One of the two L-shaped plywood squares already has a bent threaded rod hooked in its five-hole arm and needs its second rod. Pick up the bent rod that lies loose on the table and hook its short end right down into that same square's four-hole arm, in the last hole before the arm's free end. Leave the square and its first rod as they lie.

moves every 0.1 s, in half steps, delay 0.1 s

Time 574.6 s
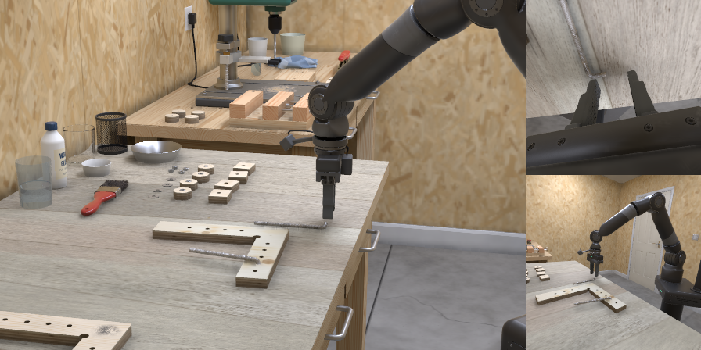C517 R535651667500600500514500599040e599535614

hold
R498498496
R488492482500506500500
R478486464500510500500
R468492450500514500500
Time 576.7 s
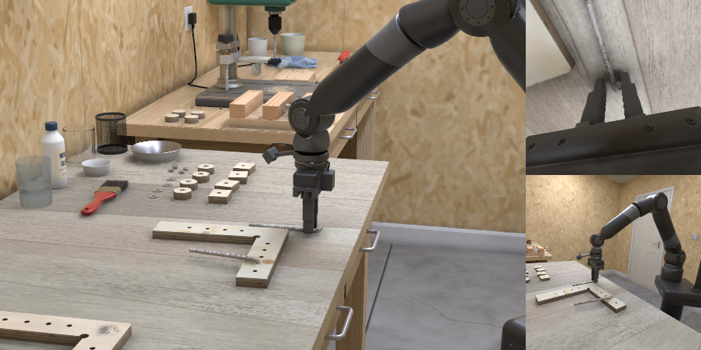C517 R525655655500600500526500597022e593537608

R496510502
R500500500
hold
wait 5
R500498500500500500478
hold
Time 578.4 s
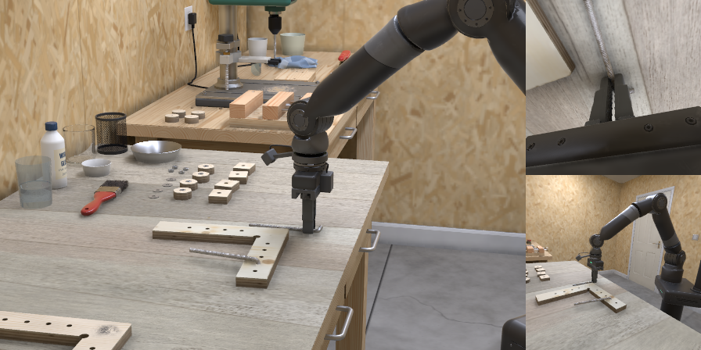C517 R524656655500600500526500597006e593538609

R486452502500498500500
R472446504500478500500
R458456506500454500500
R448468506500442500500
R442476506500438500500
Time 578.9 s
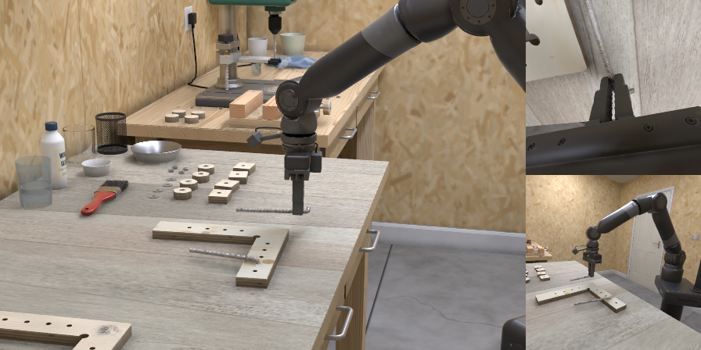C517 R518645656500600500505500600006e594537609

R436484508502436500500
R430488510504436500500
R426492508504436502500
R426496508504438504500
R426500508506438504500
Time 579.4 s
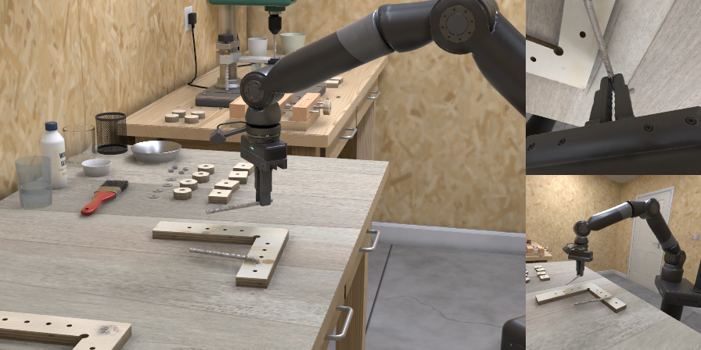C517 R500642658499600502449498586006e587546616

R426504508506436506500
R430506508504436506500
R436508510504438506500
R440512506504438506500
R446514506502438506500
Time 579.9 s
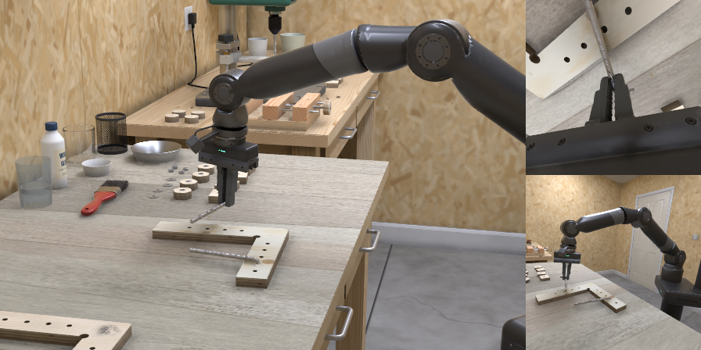C517 R482644660493600504411492544006e578559622

R458514504500444504500
R470514504500454502500
R478514502500470500500
R482516502500486500500
R490512500500494500500
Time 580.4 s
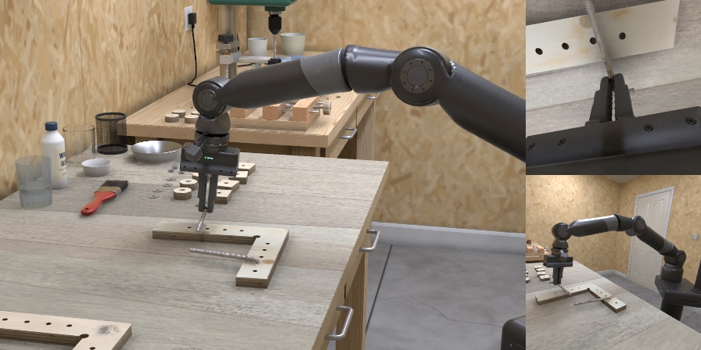C517 R473648661490600500401490505006e573572626

hold
hold
hold
R502506498
R502512498
R502512498
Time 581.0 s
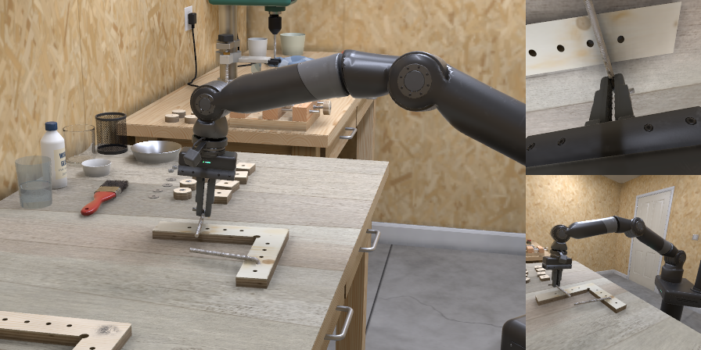C517 R472650661490599500401490504006e572574627

R502508498500500500518
hold
R500500500
hold
hold
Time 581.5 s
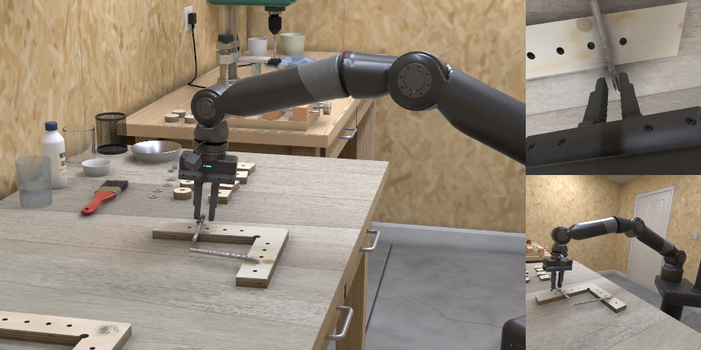C517 R472651661490599500401490504022e572574627

hold
R500500500500500502500
R498500502500500516500
R498500502500502532500e542432506
R498498502502502546500e562414512
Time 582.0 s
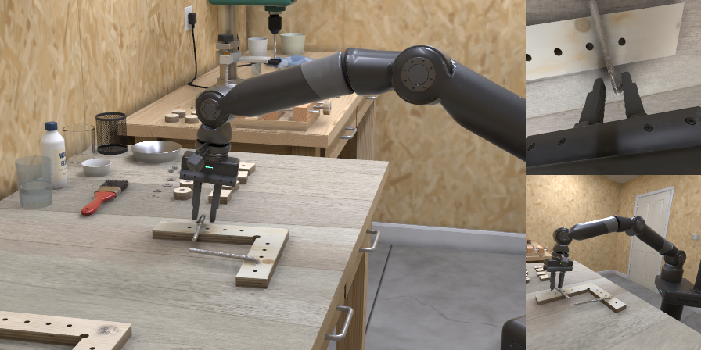C517 R472651661482598500402482504024e573571627

R498500502504502556497
R498498502502502558500
R498498502502500552500
R498498502502500540500
R500498500502500528500
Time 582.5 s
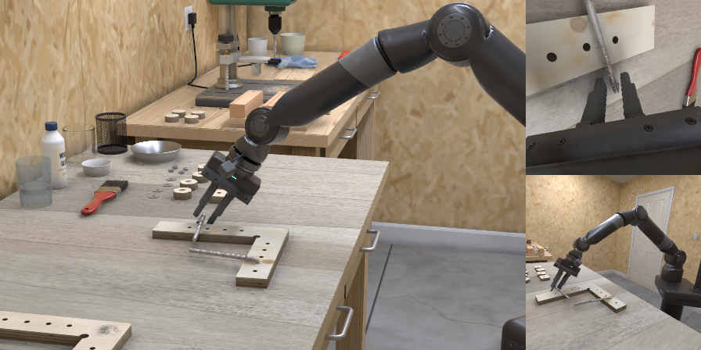C517 R471651662441581504420441505021e589555634

R500498500502500516500
hold
hold
R500500500
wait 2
R500500500500500500479
hold
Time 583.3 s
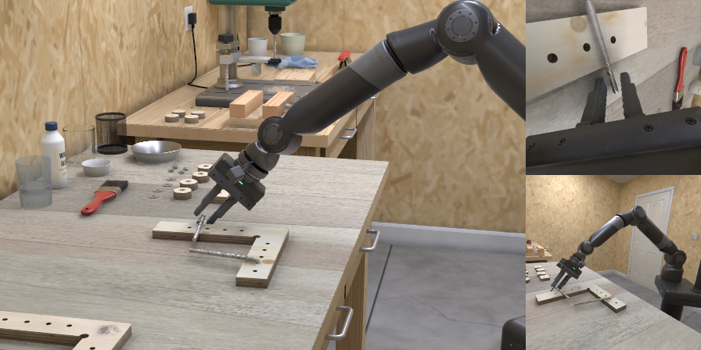C517 R471651662433574505426433505021e594554638

hold
hold
hold
hold
R500492498500500498500
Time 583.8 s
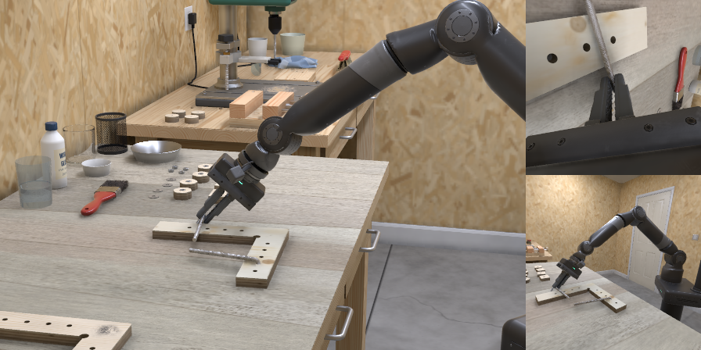C517 R471651662433574505426433505007e594554638

R498480494498500496500
R492468484498502486500
R488466472498504466500
R482468458496506450500
R480476456496510442500
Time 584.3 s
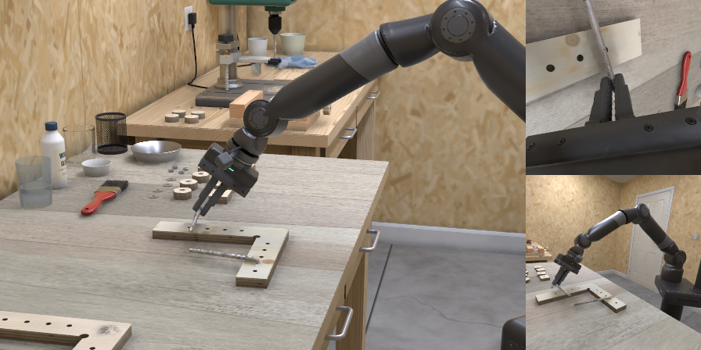C517 R469645657446584504416446507007e590552631

R480486456494512444500
R482494458494512450500
R486500468496510462500
R490504476498508476500
R496502486498504488500
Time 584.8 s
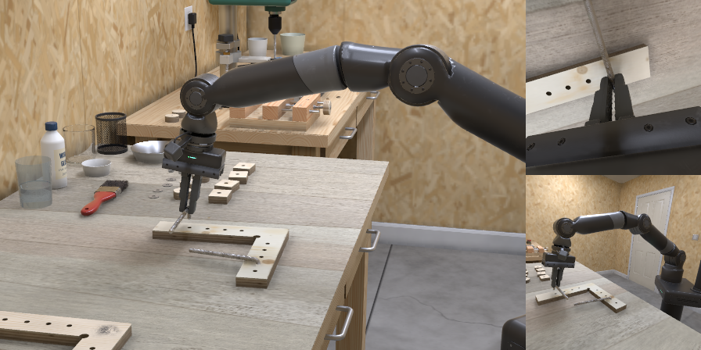C517 R465643647486599502402486516007e570569618

hold
R500500498500500498500
hold
hold
R500502500
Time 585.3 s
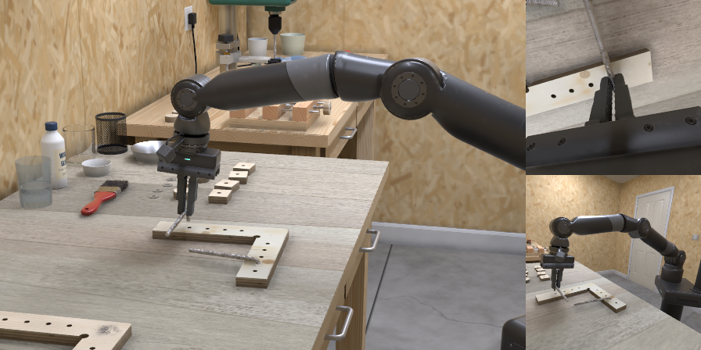C517 R464643646490599502402490518007e567575616

R502506500
R504510498
R504508498
R502508498
R500510496
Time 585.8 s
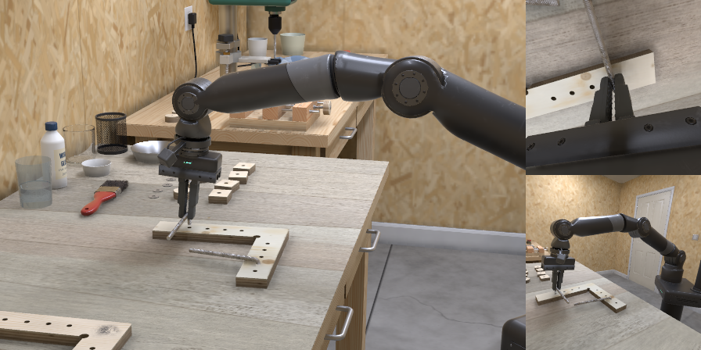C517 R465645646490599502402490518007e567574616

R498512496
R498512498
R500510502
R500510500
R500510500
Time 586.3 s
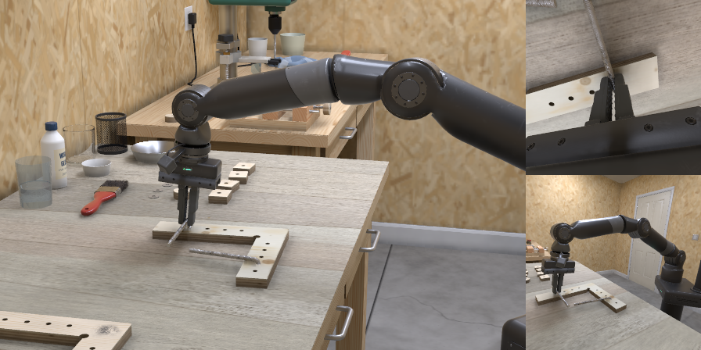C517 R465648645490599502402490518007e567575616

R500510500
R500510500
R500512500
R500512500
R500500500
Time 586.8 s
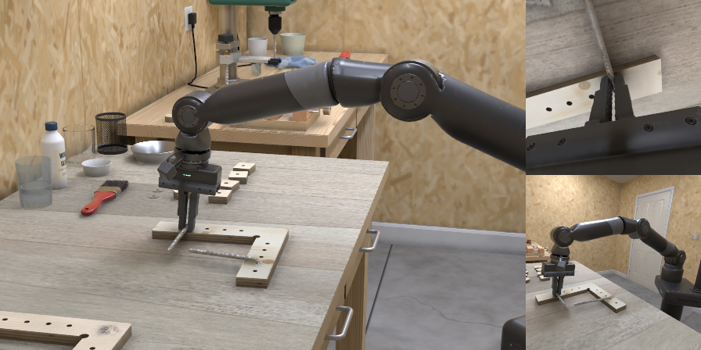C517 R465651645490599502402490518007e566576617

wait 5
R500500500500500500513
hold
hold
R500498500
hold
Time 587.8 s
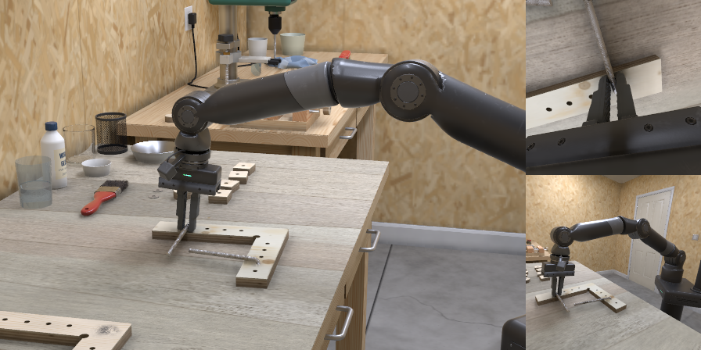C517 R465651645490599502402490518015e566576617

hold
R500500500500500500514
R502490500
R504472498500500500524
R510446496
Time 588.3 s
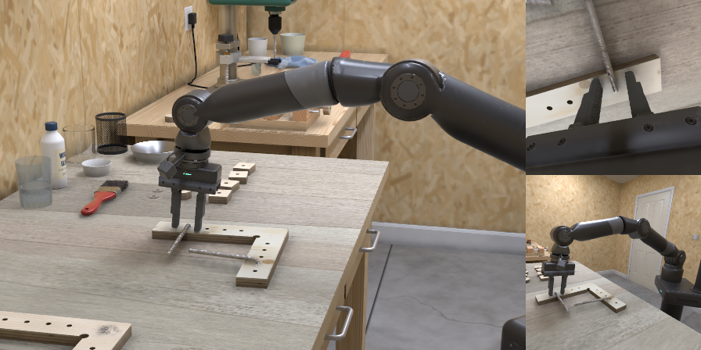C517 R465650645490599502402490518038e566575617

R518426494500500500526
R524416494
R526418492500500500524
R524436492
R518454494
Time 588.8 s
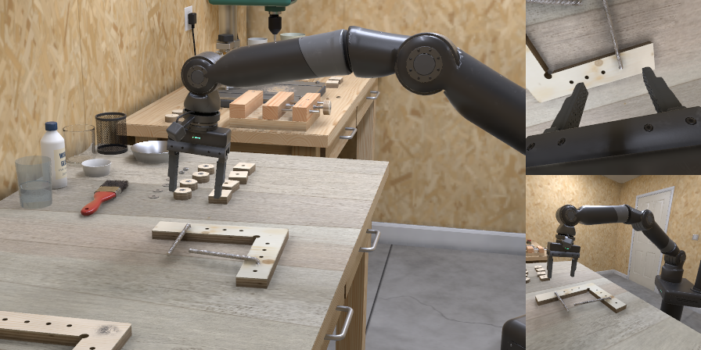C517 R470631644489599502402489518082e572564615

R512476496
hold
R502498500
hold
hold
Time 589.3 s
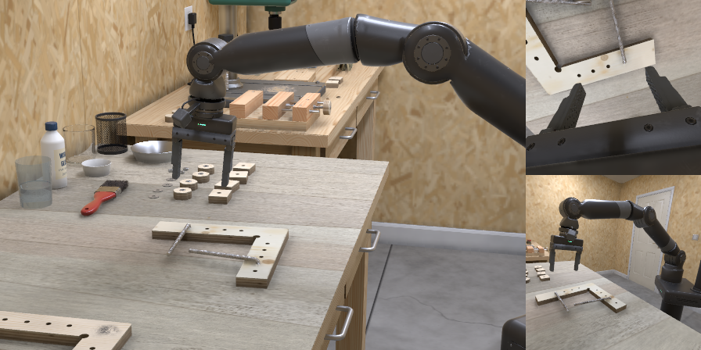C517 R472626643490599502402490518084e575559614

hold
hold
hold
hold
hold
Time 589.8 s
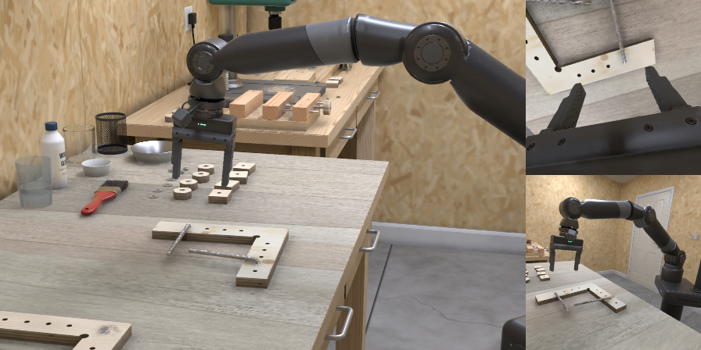C517 R472626643490599502402490518084e575559614

done
